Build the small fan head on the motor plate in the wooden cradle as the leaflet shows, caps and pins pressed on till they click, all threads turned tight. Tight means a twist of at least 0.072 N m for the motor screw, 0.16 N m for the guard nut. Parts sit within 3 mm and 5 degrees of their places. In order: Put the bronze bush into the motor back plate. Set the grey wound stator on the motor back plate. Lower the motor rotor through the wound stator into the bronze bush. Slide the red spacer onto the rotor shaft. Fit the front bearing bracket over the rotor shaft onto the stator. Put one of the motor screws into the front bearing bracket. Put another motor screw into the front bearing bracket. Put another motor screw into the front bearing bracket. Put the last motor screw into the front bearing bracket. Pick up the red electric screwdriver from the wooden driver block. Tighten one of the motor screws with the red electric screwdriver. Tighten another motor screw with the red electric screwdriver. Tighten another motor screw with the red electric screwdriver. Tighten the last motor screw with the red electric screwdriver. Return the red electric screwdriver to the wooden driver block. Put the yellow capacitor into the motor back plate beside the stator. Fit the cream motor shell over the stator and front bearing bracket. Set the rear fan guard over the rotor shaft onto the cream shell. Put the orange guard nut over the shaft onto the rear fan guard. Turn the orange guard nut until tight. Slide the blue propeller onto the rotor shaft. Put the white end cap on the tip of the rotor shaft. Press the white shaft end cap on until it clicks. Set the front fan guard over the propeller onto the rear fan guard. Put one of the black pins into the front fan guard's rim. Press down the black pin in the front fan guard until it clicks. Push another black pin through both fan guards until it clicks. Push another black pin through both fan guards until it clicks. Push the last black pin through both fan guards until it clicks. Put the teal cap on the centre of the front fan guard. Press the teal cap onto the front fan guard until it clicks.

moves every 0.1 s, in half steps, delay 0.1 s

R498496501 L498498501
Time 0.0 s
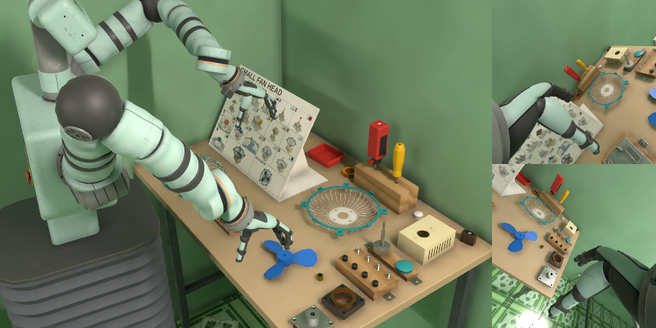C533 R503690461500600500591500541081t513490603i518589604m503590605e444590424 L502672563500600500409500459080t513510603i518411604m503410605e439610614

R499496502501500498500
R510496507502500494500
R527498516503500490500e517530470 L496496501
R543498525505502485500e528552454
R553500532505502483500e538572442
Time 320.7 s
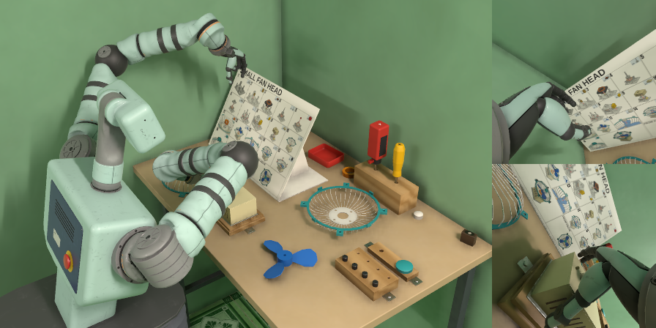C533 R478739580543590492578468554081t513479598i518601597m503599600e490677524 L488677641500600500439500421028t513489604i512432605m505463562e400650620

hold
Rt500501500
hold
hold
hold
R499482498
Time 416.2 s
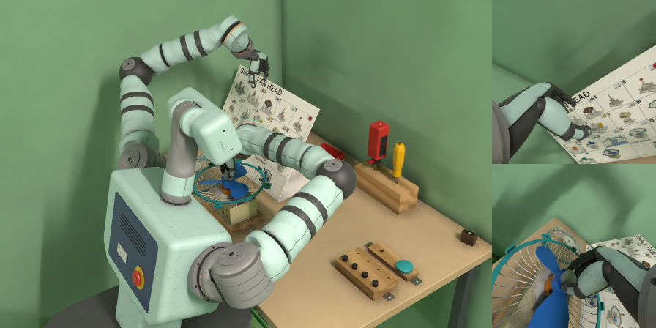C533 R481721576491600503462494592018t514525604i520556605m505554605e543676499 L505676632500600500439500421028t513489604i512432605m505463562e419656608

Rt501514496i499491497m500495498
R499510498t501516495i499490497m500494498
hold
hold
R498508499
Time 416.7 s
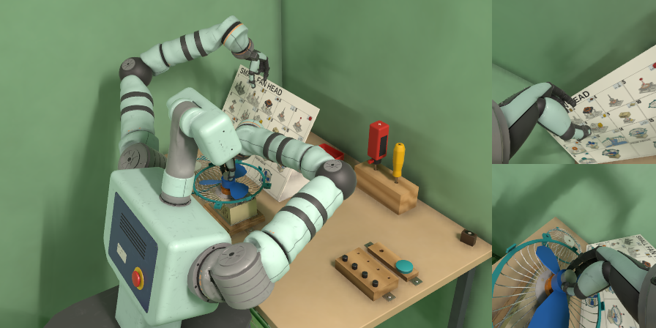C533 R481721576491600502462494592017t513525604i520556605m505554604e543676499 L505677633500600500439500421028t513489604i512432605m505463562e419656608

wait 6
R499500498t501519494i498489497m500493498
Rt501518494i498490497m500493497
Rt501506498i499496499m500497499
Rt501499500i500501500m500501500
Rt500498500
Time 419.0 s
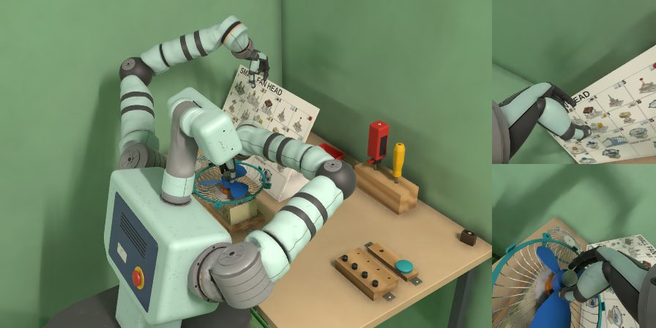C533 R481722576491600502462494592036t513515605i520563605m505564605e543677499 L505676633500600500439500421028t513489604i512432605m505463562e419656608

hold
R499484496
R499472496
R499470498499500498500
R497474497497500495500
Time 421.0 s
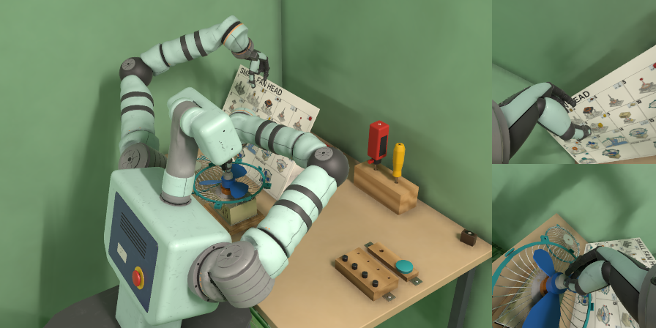C533 R480715576500600499462501592000t513537602i519545604m505546603e539669500 L505677633500600500439500421028t513489604i512432605m505463562e419656608

Rt499493503i501503502m500503502
Ri501503501
hold
Rt500499500i500501500
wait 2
R501500498
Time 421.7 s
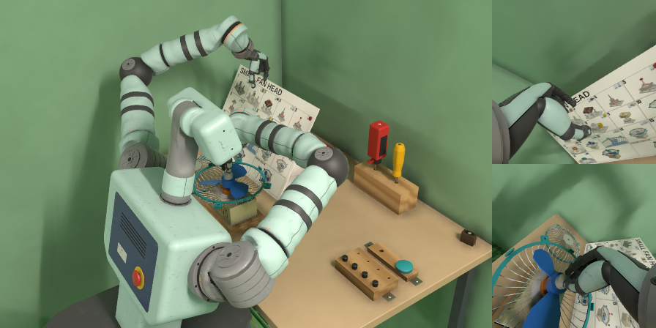C533 R480715576500600499462501592006t512530604i520549605m505549605e539669500 L505677633500600500439500421028t513489604i512432605m505463562e419656608

R501504498
R499508498
R499510496
R499510496
R499510496
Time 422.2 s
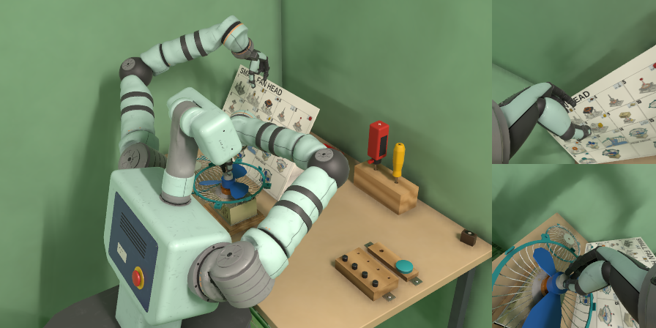C533 R480717576500600500462500592005t512530604i520549606m505547604e539670500 L505676633500600500439500421028t513489604i512432605m505463562e419656608

hold
Rm500503502
Rt501500500m501503503
R499508496
Rm501504503
Rm500504504
R499508496m500505504
hold
Rm501506504
hold
Rm501507505
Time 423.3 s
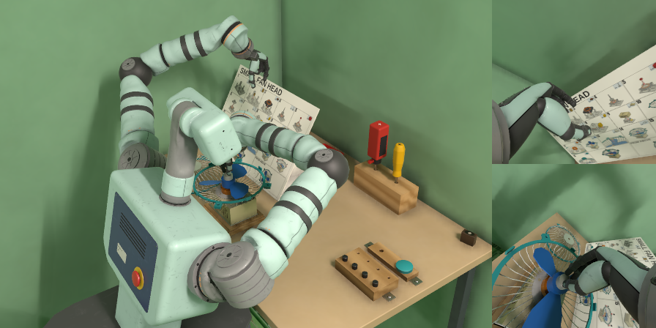C533 R480717576500600500462500592005t513530604i520549606m505547604e539670500 L505676633500600500439500421028t513489604i512432605m505463562e419656608

hold
Rm500508505
hold
Rm500509505
R499504496 L509498492
R499492496m501510505 L525498480
R501482496 L548496464
R501472498m501506502 L569496449
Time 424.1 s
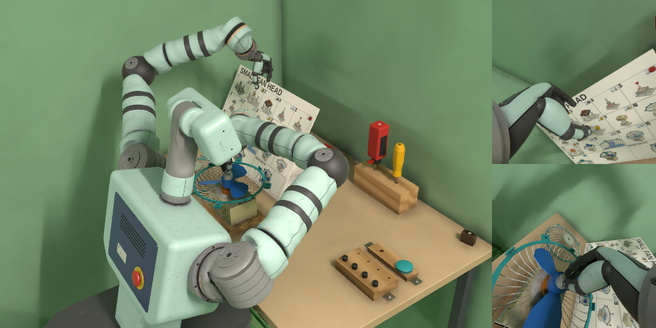C533 R480716576500600499462501592009t513530604i520549606m506555609e539669500 L510677629500600500439500421028t513489604i512432605m505463562e424654607

R499474496m500496497 L583496439
R497486495m499493496 L590494435
L588496436
Rm500497499 L583498439
L567498451
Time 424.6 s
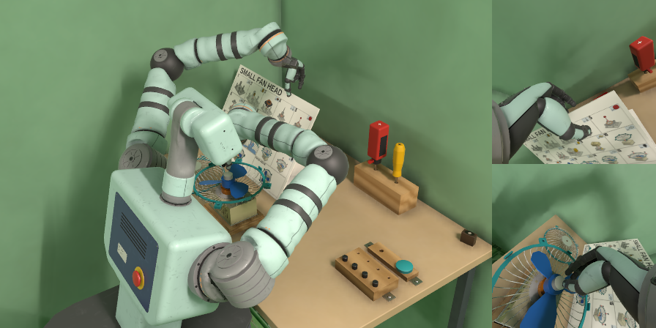C533 R480713576500600499462501592006t513530604i520549606m505549605e538668500 L534676613500600500439500421028t513489604i512432605m505463562e447648602

L545498467
L522496482
L507496492
hold
hold
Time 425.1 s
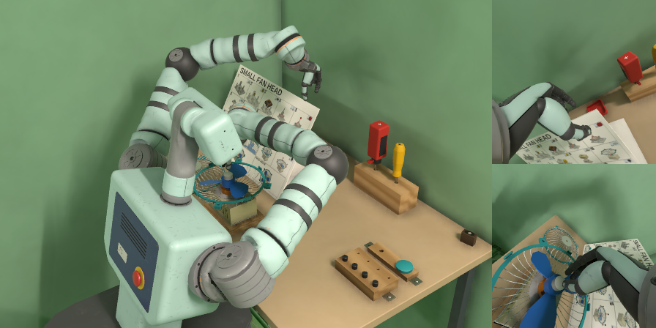C533 R480713576500600499462501592006t513530604i520549606m506549606e538668500 L541676608500600500439500421028t513489604i512432605m505463562e453647599

hold
R501496496
hold
Rt499496501i500506501m499497498
R499498498t499484503i499519503m499489487
Rt499470501i497531501m499485471
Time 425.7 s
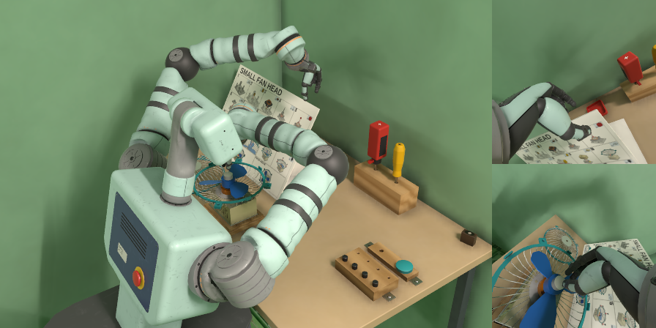C533 R480712576500600499462501592009t513528605i520552606m505547604e538668500 L541677608500600500439500421028t513489604i512432605m505463562e453647599

Rt500465498i495532497m499492464
Rt501473496i496523495
Ri495512497m501501487
hold
Rm501501496
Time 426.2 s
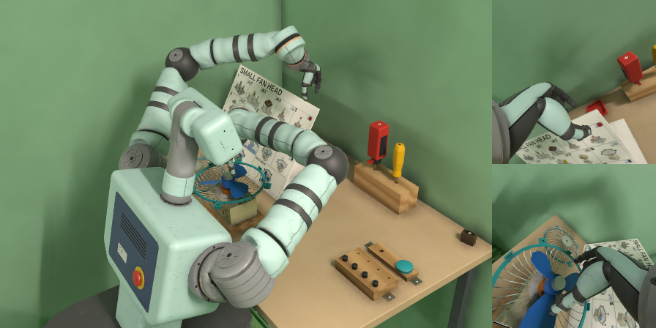C533 R480713576500600499462501592058t513491604i515588604m504536566e538668500 L541677608500600500439500421028t513489604i512432605m505463562e453647599

hold
B496506500
B490517500
L490496499500500500500 B484529500
B478539500
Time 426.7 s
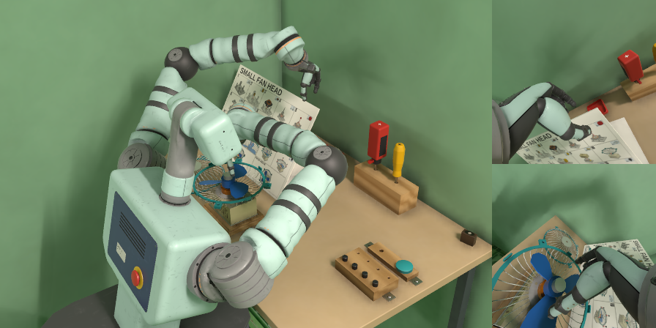C533 R477712578500600500462500592060t513489603i513587604m505537562e531667504 L537677610500600500439500421028t513489604i512432605m505463562e445647603

L488496507 B473546501
R496498501501500498500 B470550501
B470552500
B471550500
B474545501
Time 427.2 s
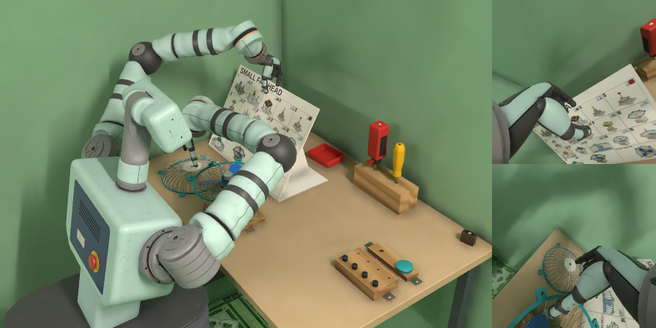C533 R448712593501600500461501592060t513489603i513587604m505537562e504668518 L508676625500600500439500421028t513489604i512432605m505463562e418647617

B479537501
B484527500
B491515500
hold
hold
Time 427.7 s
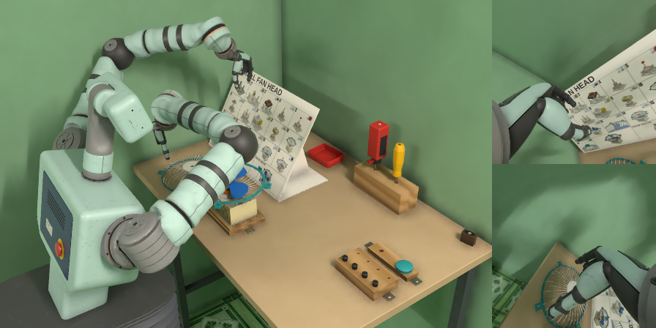C533 R432713601501600499461501592060t513489603i513587604m505537562e492668524 L492676633500600500439500421028t513489604i512432605m505463562e406647623

hold
hold
hold
hold
hold
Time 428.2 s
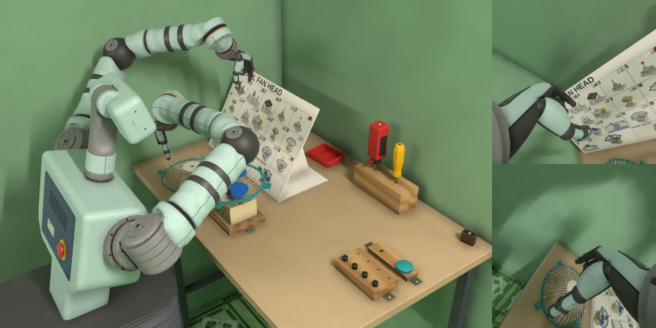C533 R432712601501600500461501592060t513489603i513587604m505537562e491667525 L493676633500600500439500421028t513489604i512432605m505463562e405647624

hold
hold
hold
hold
hold
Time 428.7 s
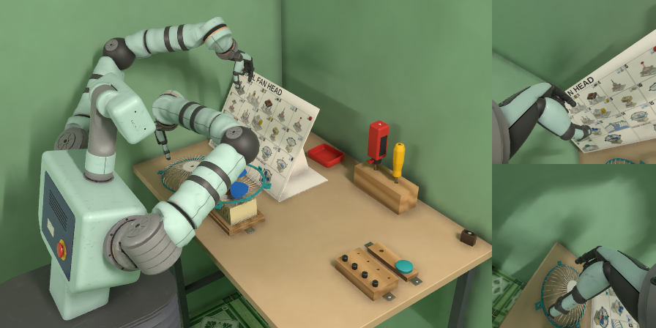C533 R433713601501600500461501592060t513489603i513587604m505537562e491668525 L493677633500600500439500421028t513489604i512432605m505463562e405647624

hold
hold
hold
hold
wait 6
L508496481
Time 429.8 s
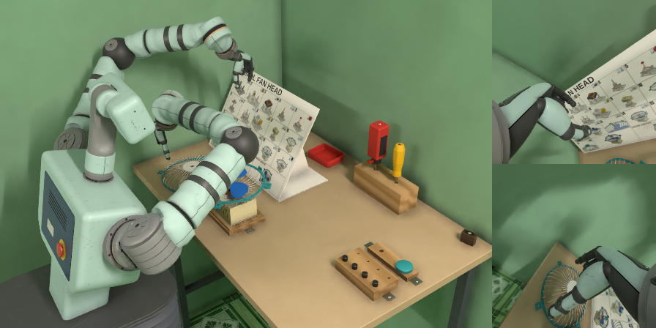C533 R433713601501600500461501592060t513489603i513587604m505537562e491668525 L493677633500600500439500421028t513489604i512432605m505463562e405647624

L519496464
L530496446
L535498437
L530498448
L518496466
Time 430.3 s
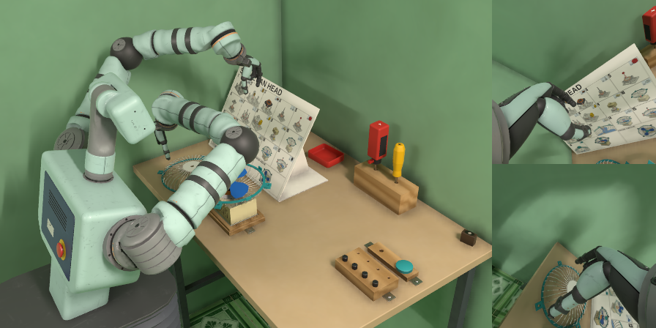C533 R433712601501600500461501592060t513489603i513587604m505537562e491668525 L501677621500600500439500421028t513489604i512432605m505463562e414645618

L507496483
hold
hold
hold
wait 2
B500507500
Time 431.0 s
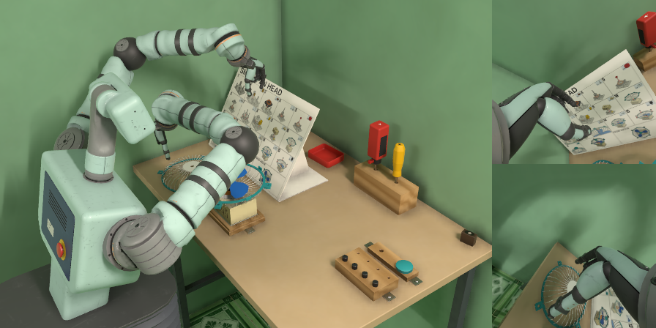C533 R433713601501600500461501592060t513489603i513587604m505537562e491668525 L502677619500600500439500421028t513489604i512432605m505463562e415645617

B501519501
B501528501
L490500512 B501526501
B501514501
hold
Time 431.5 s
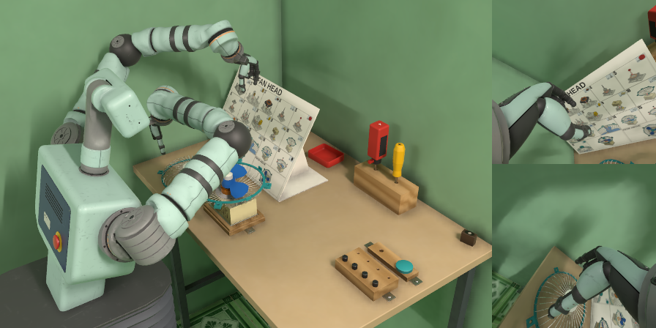C533 R426713611501600499461501592060t513489603i513587604m505537562e485668534 L495677630500600499439500420028t513489604i512432605m505463562e409645626

hold
hold
hold
hold
hold
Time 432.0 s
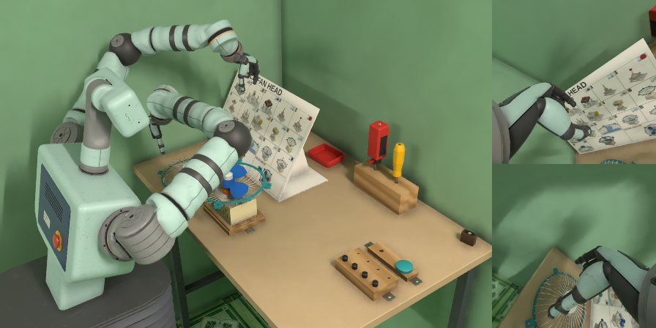C533 R428712609500600500461500592060t513489603i513587604m505537562e486668534 L497676627500600500439500420028t513489604i512432605m505463562e409645626

hold
hold
hold
hold
hold
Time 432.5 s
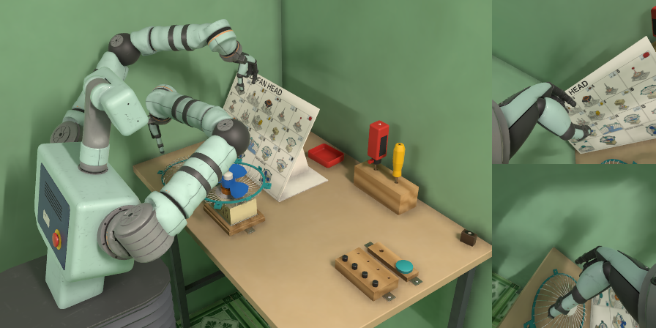C533 R427712610501600500461500592060t513489603i513587604m505537562e486668534 L496677628500600500439500420028t513489604i512432605m505463562e409645626

hold
R515512505496500499500t500506501i500498500
R536532511492500498500t500512501i500493501
R558552521487500494500t500515501i500488501
R573566530483500493500t500506500i500491499
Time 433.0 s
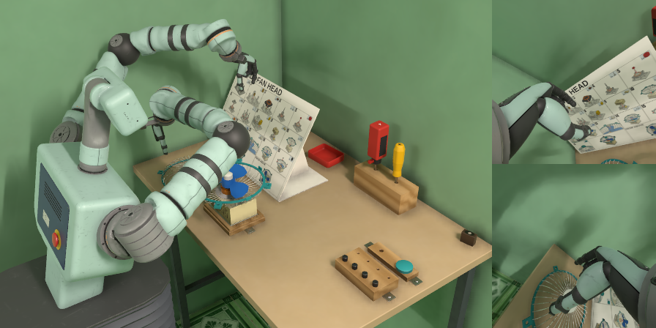C533 R431716612501600497461504592053t513495604i513583606m505537562e486671535 L496677628500600500439500420028t513489604i512432605m505463562e409645626

R576572531483502493500t500506500
R573568528485502494500t500507500i500502500
R551554519489500495500t500517499i500490500m500500498
R529538508495500494500t500501500i500499500m500499500
R512518501m500500501
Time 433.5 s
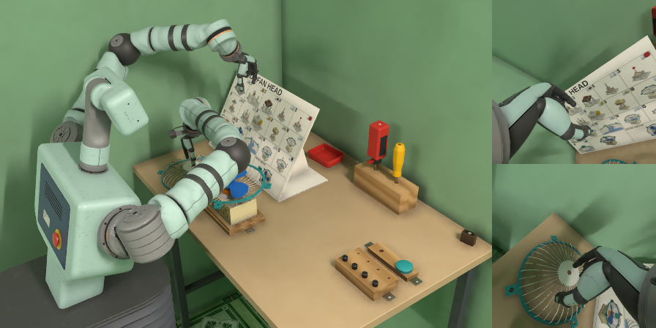C533 R450736619507598481462520590028t513512604i513570606m505537561e485685539 L496677629500600500439500420028t513489604i512432605m505463562e409645626

R502502499m500500501
R499496498500500500500
hold
hold
hold
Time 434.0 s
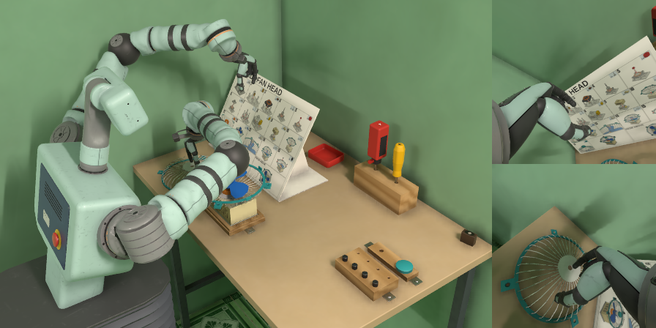C533 R451737620508598481462521590036t513506604i513573605m505537562e485686540 L496677629500600500439500420028t513489604i512432605m505463562e409645626

hold
R499508498
R499518498
R499520498
R499516498
R499512498
